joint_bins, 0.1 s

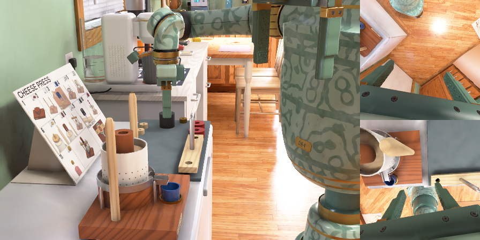R joints 86 51 -80 117 -134 117 47, 415 -219 1055, 1 0 -100, -36 -93 0, 64. L joints 140 52 -115 92 161 -126 86, 450 325 1269, 0 0 -100, -9 100 0, 110. Torso joints 387. Base. Camera 809 796 1375, -37 -88 -31, -92 39 -1

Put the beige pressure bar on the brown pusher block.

124 144 129 141 129 124 127 149 128 128 128 128 128 128 128 255 128 128 128 128
